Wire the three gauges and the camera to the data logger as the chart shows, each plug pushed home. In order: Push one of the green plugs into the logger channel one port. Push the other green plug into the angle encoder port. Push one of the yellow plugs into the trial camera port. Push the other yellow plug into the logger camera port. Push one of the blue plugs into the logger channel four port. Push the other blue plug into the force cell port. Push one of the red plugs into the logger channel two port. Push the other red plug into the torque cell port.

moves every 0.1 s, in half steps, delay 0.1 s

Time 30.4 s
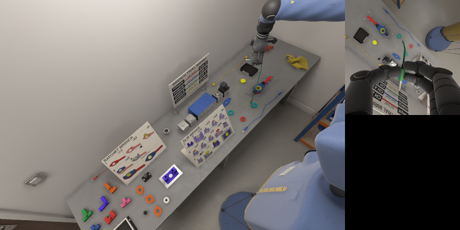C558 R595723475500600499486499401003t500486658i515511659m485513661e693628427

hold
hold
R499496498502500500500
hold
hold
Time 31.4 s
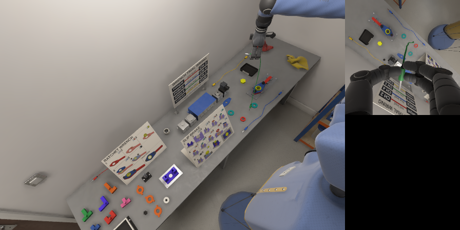C558 R597724491500600500482500402003t500486658i515511659m485513661e687629431

R496542557502506499500
R485562535
R479574511e477532525
R465578491e476530523
R451574475e471530524
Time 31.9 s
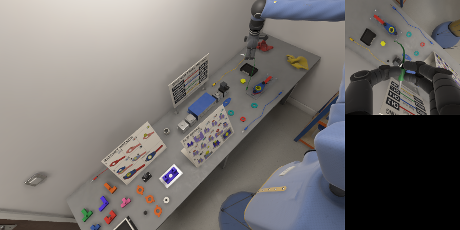C558 R593739501501600500479500402003t500486658i515511659m485513661e680633436

R437566462e472544530
R428554451e467546531
R423552446501502502500e459532525
R421550445501504502500e450520520
R421552443500508502500e445520521
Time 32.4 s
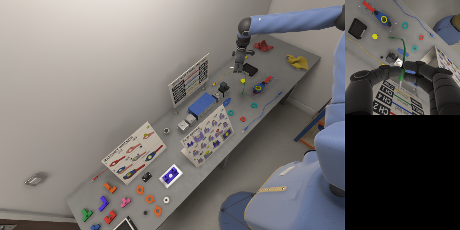C558 R575757490501600501478501402003t500486658i515511659m485513661e671641442

R424554448500510502500e441522522
R426558450500514502500e439526522
R427560455500516502500e435532521
R429564455500518502500e435534519
R427566455499522504500e434538518
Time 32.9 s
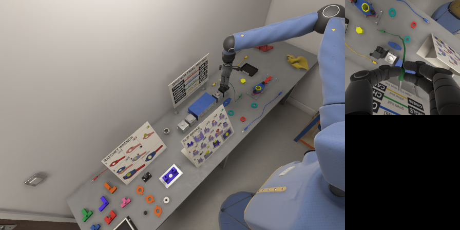C558 R552776476501600500464501407003t500486658i515511659m485513661e648647449

R429566455501522502500
R431568456502520500500
R433568456503520497500
R437568457503518495500e403542507
R439568456504516493500e397542501
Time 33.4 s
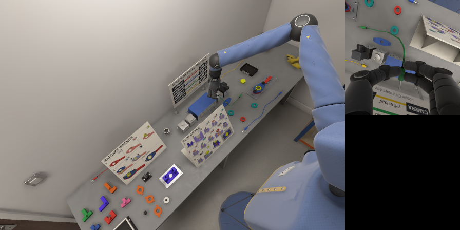C558 R535794466504600501448503415003t500486658i515511659m485513661e630656452

R443570457505514489500e390544495
R447570458503512486500e383548489
R447570458504512484500e381552482
R447570458504510484500e380556476
R451570459504510484500
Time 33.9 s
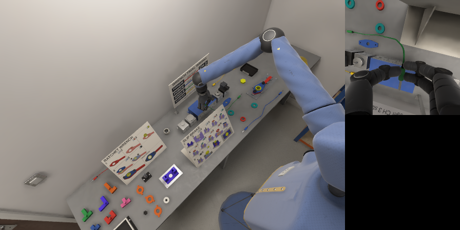C558 R518816455519598503438514423003t500486658i515511659m485513661e593670448

R465568458503508486500
R488566458504506491500
R507560463
R520554468
R521550472503500505500
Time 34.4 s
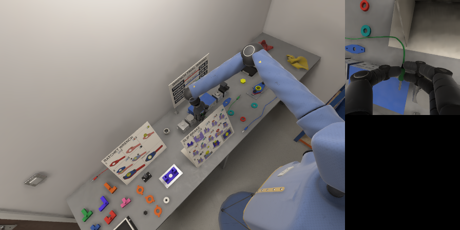C558 R515833446526596504436521426003t500486658i515511659m485513661e579682444

R516548479506500508500
R510548486508500508500
R506546491510500509500
R503538495510500511500e545576518
R505530495508498510500e549576518
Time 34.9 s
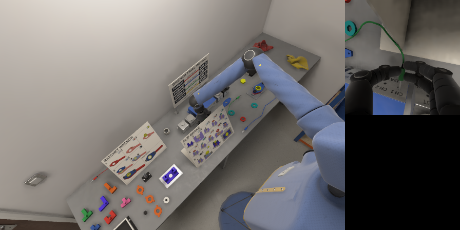C558 R518847442520597511434522428003t500486658i515511659m485513661e582691446

R507518498
R499504496501500502500
hold
hold
R500496498
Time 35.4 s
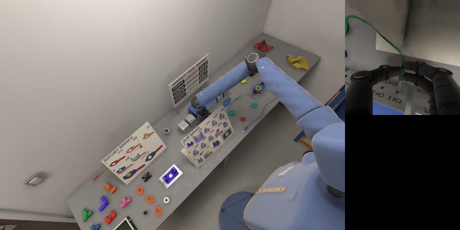C558 R518851441517598513434521428003t500486658i515511659m485513661e588700448

hold
hold
hold
hold
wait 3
R499496498
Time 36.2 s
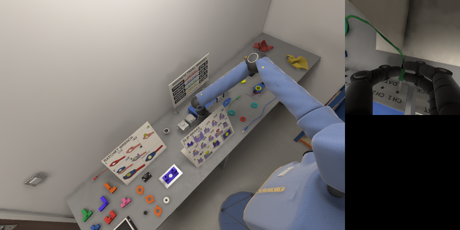C558 R519851442516598513434521428003t500486658i515511659m485513661e588700448

hold
hold
R501496496
hold
R500496502
R499496506498500500500
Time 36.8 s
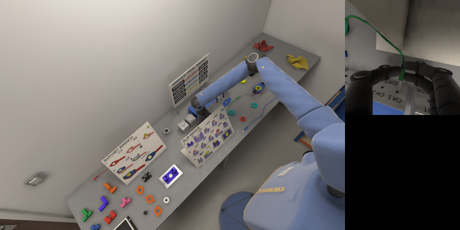C558 R518851442516598513434521428003t500486658i515511659m485513661e588700448

R498496508497500497500
R499496506
hold
hold
R500496498
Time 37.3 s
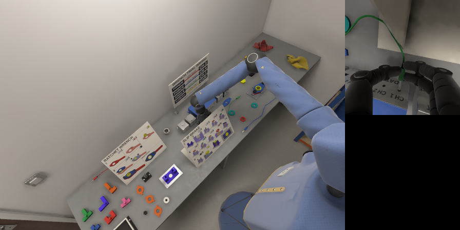C558 R518850444518598512434521428003t500486658i515511659m485513661e588700448

hold
hold
hold
hold
hold
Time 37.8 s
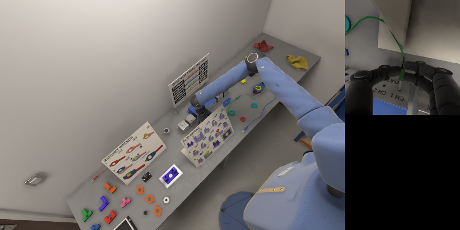C558 R518850444518598512434521428003t500486658i515511659m485513661e588700448

hold
hold
hold
R498500501499500498500
R495502505497500497500
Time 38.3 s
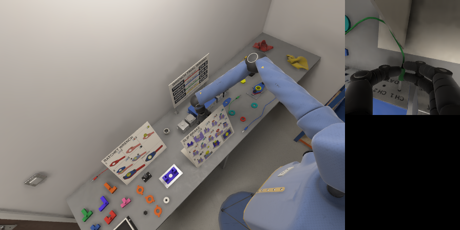C558 R518850444518598511434521428003t500486658i515511659m485513661e587700448

R493502504
R493500502
R493496502
R493492504
R492494506
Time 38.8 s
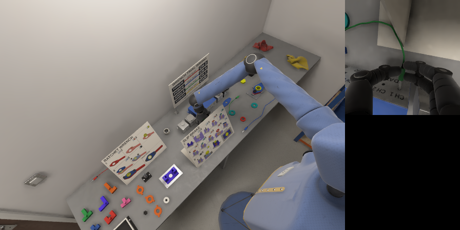C558 R516851446519598510434520427003t500486658i515511659m485513661e586701448

R492496508500500500500
hold
R496494501
hold
hold
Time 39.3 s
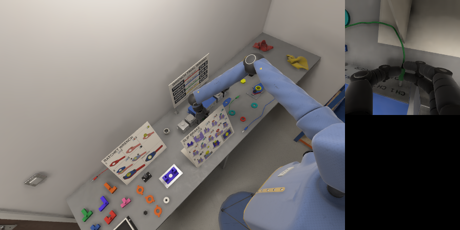C558 R515851447519598510435520427003t500486658i515511659m485513661e585701447

hold
R493494504
R487494509
R487494511
R487494511
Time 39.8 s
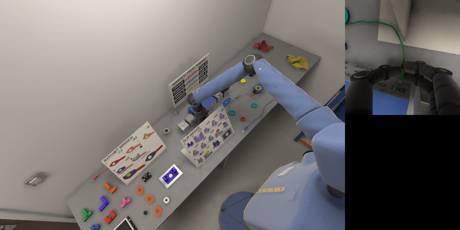C558 R514851448519598509435520427003t500486658i515511659m485512661e584701447

R486494513509498506500
R487496511514494512500e523504508
R489494510514494512500e529514509
R489494512510496509500e521518507
R486496513t500519487i500485492m500484490
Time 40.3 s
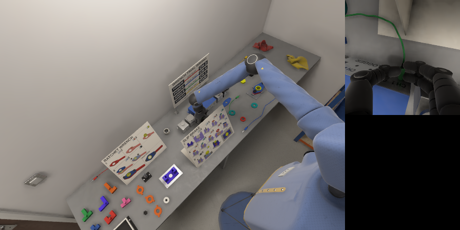C558 R512851450512598518436521426003t500485659i515510659m485512661e588703448

R484494515503500503500
hold
hold
hold
R492496508
R498496501
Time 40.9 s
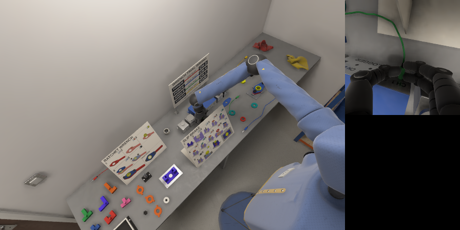C558 R512851451512598518435522427003t500485659i515511659m485512661e588704448

R500496498
R501496496
hold
hold
hold
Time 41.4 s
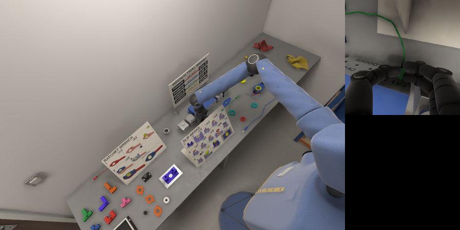C558 R512851450511598519435521427003t500485659i515510659m485512661e589704449

Rt500517488i500487493m500486491
Rt500507494i500497497m500495495
Rt500496499i500507500m500506498
Rt500491501i500511501m500510499
Rt500491501i500512502m500511500
Rt500493500i500508501m500509501
Rt500498499i500503500m500503500
hold
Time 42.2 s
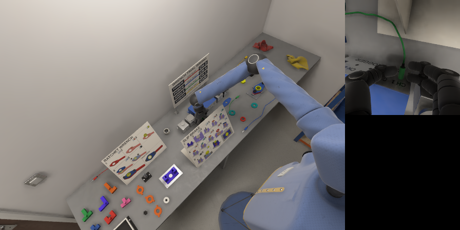C558 R512850450511598519435521427023t500476659i515522660m485522660e590703449

R503490497t500501500i500499500m500498500
R503476495
R505454495495500503500
R507428496488500505500
R518412511484508506500
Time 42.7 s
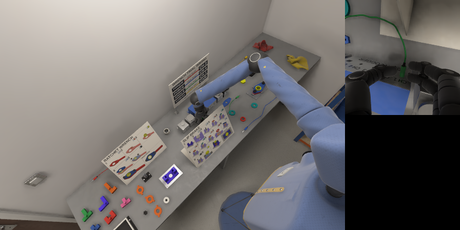C558 R512846450510598518435520426022t500477659i515522660m485522660e593701450

R533408533483520510500
R549414551484532513500
R563422561487540511500e607464517
R576438560491548510500e606474512
R589458555494558507500e612496507
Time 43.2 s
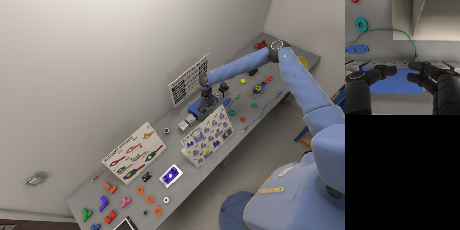C558 R525822462501600503417503445022t500477659i515521660m485521660e626688456

R599480550497562503500e606506504
R608496548498566500500e599518500
R605492549500566500500e596512495
R608502546500566500500e593516492
R604500545500564500500
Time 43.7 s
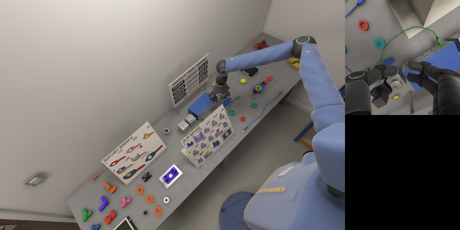C558 R550818475499600501400499497022t500477659i515521660m485521660e649690456

R604502547500564498500
R598520545500562498500
R587534549500558500500e555524487
R576552550500552500500e533526494
R563564547500546500500
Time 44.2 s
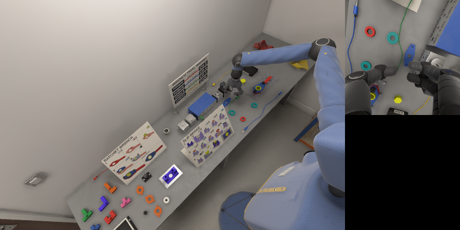C558 R577823489500600500416500555022t500477659i515521660m485521660e671694452

R551568544502542500500
R546568538502536499500
R534552529502526500500
R524536518502518500500
R513516507502510500500
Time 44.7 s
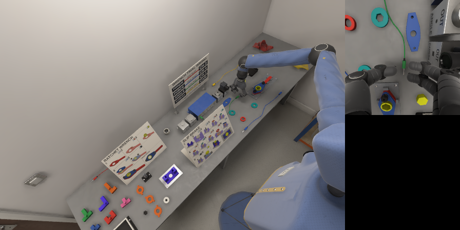C558 R591841501501600499442501581022t500477659i515521660m485521660e674703451

R504502501
hold
hold
hold
hold
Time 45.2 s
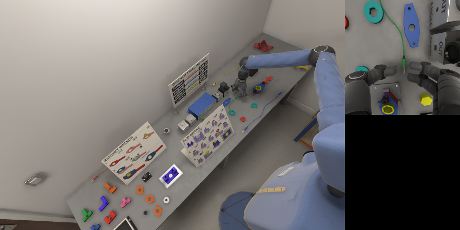C558 R593843502500600500446500584022t500477659i515521660m485521660e674705451

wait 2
R501508494500496500500e487500501
R504522493500492500500
R502536492502492500500
R501544494502494500500
R496538499
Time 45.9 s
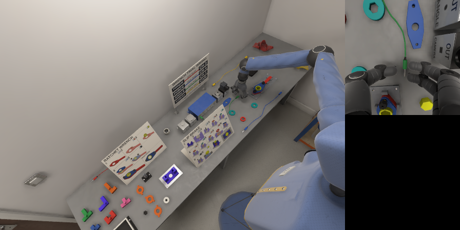C558 R593849501500600500442500581022t500477659i515521660m485521660e673706451

R491532502500498500500
R491526502
R494522499
R499520498
R500514498e485510502
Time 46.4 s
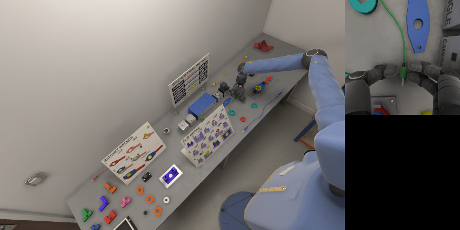C558 R592859502500600500440500580022t500477659i515521660m485521660e668711452

hold
R499500496
hold
hold
Ri500501501
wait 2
R500498498t500504501i500496501m500496501
hold
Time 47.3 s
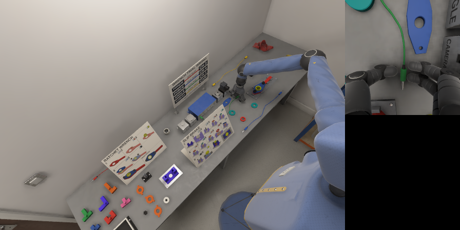C558 R592861502500600500440500580021t500478658i515521660m485521660e667712452

R500500498t500504500i500495500m500495500
R501502496t500504500i500495500m500495500
Ri500495500m500495500
Rt500503500i500495500m500495500
Rt500498500i500495500m500501500
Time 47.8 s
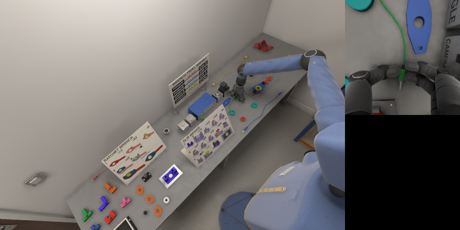C558 R592861502500600500440500580009t500483658i515514660m485515660e667712452

Ri500499500m500501500
Rt500506497i500496498m500495498
Rt500513493i500491495m500489495
Rt500518490i500487493m500485492
Ri500487493m500485493
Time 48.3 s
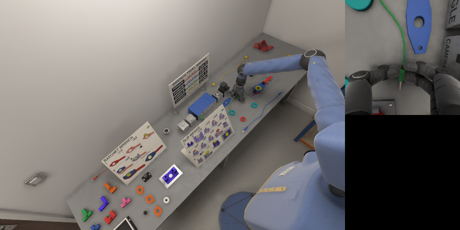C558 R592861502500600500440500580005t500485657i515511659m485513659e667712452

R503494497i500487493
R503486497t500515491
R501478496t500516491i500487493m500485492
R499470496
R499468498
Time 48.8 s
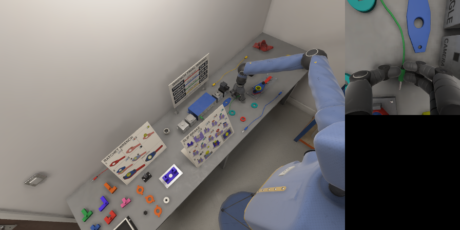C558 R592858502500600500440500580004t500485657i515511659m485513660e668711452

R499470498
R499480498
hold
hold
R501498496
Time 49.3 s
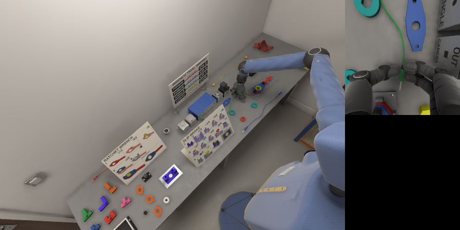C558 R592854502500600500440500580003t500486657i515510659m485513660e670709452

hold
hold
R500484492
R502472484500498500500
R504452474500494500500e517476498
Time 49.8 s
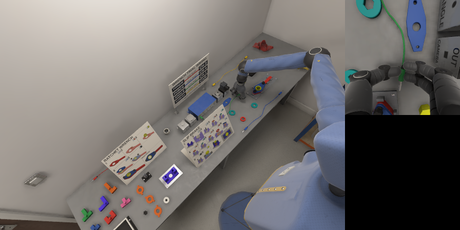C558 R592852501500600500440500580003t500486657i515510659m485513660e671708452

R505434464500488500500
R498420458500476500500
R492418457500464500500t500516490i500486493m500484491
R482420458499446498500
R476430463499430498500
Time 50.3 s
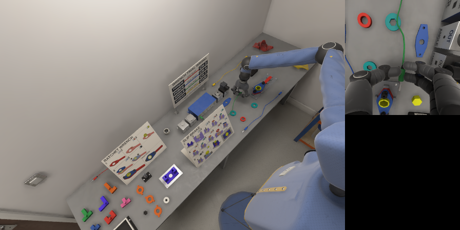C558 R592833492499600501423499564003t500486657i515510659m485513660e680699450

R469444467497422495500e477468509
R468460473496422491500e453470515
R460476480495422486500e433480522
R457496483496424483500e414486524
R452516486499426479500e397496524
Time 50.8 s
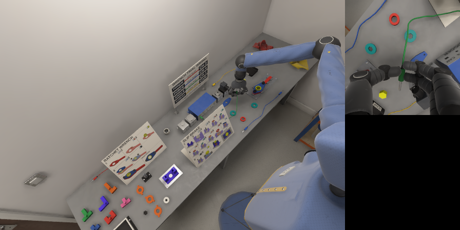C558 R583823485506600500400506495003t500486658i515510659m485513660e673691452

R451526490503428478500e390502520
R451538492508428477500e389508515
R454548493509432480500e394512511
R464558495510450486500e418522506
R476562498508470492500
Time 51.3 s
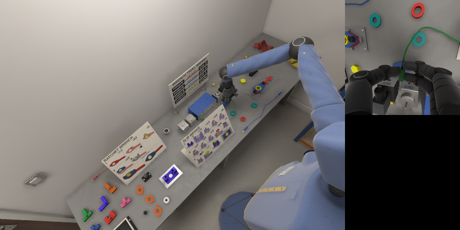C558 R570834484521597514428525436003t500486658i515510659m485513660e645691457

R488564499505484497500
R493556502
R498544501
R498528501
R498512500
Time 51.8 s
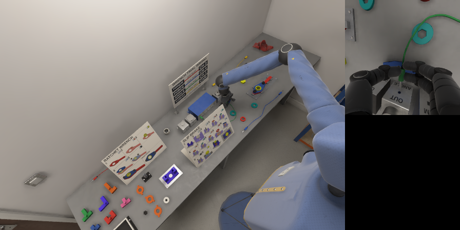C558 R567850485522596519435529429003t500486658i515510659m485513660e634700457

R499502496500500500500
hold
hold
R500496498
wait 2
R497496503
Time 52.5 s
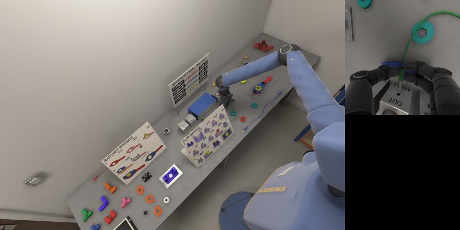C558 R567851485522596518435528429003t500486658i515510659m485513660e634701457

R492494506502502500500
R492494508
R494496507
R498496501
R499496498
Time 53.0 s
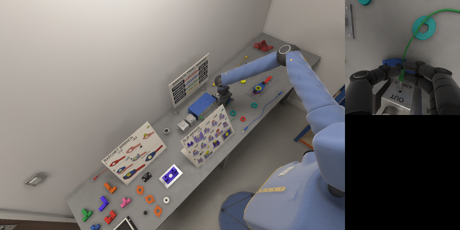C558 R566851487522596519434529430003t500486658i515510659m485513660e632701457

hold
hold
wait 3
R498498501497500495500
R495500503495500495500e468504498
R493500504497500497500
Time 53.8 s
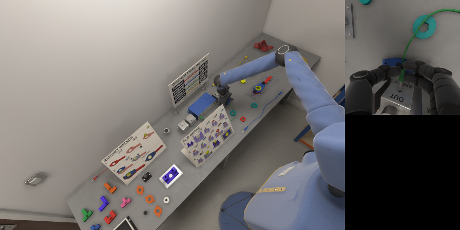C558 R565851488524596517435529430003t500486658i515510659m485513660e630702457

R495498503499500498500
R497494503
R495490505
R490492506
R490494508
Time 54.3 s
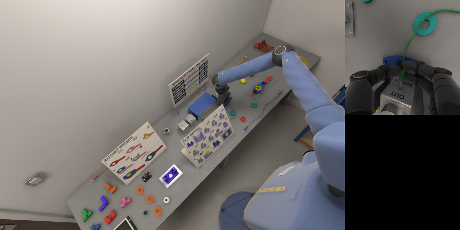C558 R564851490525595516435529429003t500486658i515509659m485513661e626702456

R493496504
hold
hold
R493494504
R487492509
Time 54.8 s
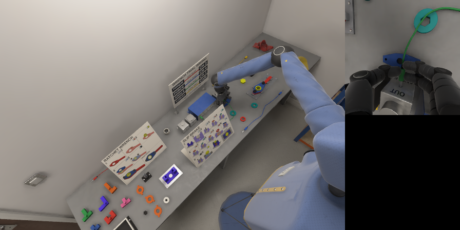C558 R563851491525595516435529429003t500486658i515509659m485513661e625702456

R485492511
R485494511501500502500t500517489m500483490
R484494513508498508500
R484492513514496512500
R486492513514496512500
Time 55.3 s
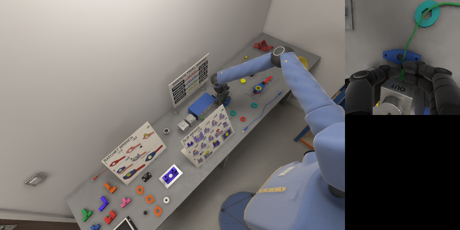C558 R561851493522596519435529430003t500486658i515510659m485513661e625702456

R486492513510496509500
R486494513
R486494513503498503500
R486494513
hold
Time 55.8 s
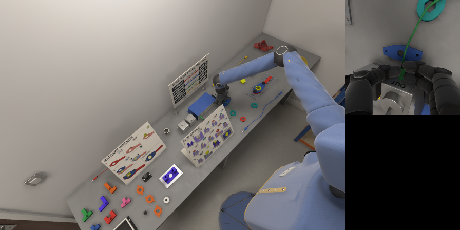C558 R559851494518595525435530430003t500485659i515510659m485512660e628702456

hold
R492494506
R498494500
R500494498
R501494496
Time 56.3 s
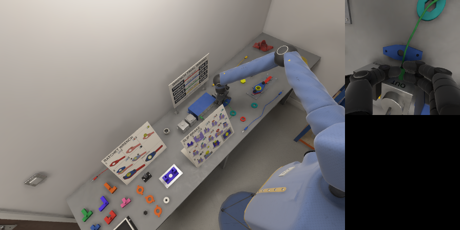C558 R559851494517595525435530430003t500485659i515510659m485512660e629702456

R501494496
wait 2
Rt500516489i500488493m500485492
Rt500507495i500497497m500494496
Rt500496500i500507500m500505499
Rt500492501i500511501m500509499
Rt500491501i500512501m500509499
